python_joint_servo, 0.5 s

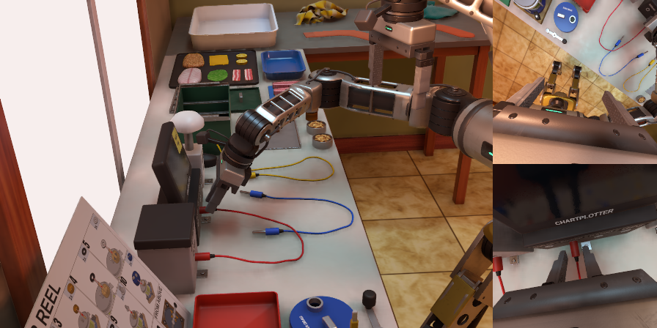R joints 93 55 -90 88 -113 75 -123, 582 -354 64, 45 -18 -87, -36 -93 0, 30. L joints 154 -7 -114 50 158 -111 56, 338 -47 398, 0 0 -100, 0 -100 0, 110. Torso joints 323. Base. Camera 909 698 769, -32 -81 -49, -92 39 -4
right.servo_j([1.621, 0.967, -1.577, 1.539, -1.965, 1.315, -2.155])
right.gripper.move(0.030)
left.servo_j([2.686, -0.124, -1.984, 0.875, 2.749, -1.936, 0.983])
left.gripper.move(0.110)
torso.move(0.323)
base.move(0.000, 0.000, 0.000)

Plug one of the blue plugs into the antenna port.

right.servo_j([1.642, 1.195, -1.564, 1.899, -2.015, 1.484, -1.855])
